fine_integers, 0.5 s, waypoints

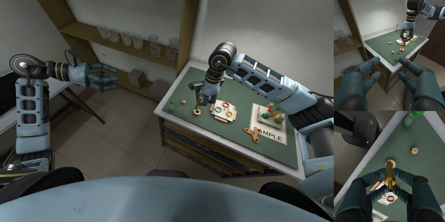R 461 -145 133, 0 0 -100, 95 30 0, 9, tips 19 -12 129, 19 13 130, -19 5 127, -19 -5 127. L 458 241 249, 31 -86 -41, -93 -36 5, 39, tips 19 28 131, 19 -27 131, -19 -27 131, -19 27 131. Base. Camera 124 6 553, 54 3 -84, 6 -100 0
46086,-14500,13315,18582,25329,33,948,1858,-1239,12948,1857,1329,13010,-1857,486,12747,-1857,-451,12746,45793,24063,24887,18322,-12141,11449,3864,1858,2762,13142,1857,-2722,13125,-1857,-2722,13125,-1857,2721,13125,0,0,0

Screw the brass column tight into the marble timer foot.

48440,-28740,14683,17912,25657,286,0,1858,1544,11264,1857,-2676,10009,-1857,-2718,10242,-1857,2747,10242,45773,23981,24898,18330,-12154,11455,3818,1858,2784,13115,1857,-2670,13121,-1857,-2670,13121,-1857,2669,13121,-6,-2,3
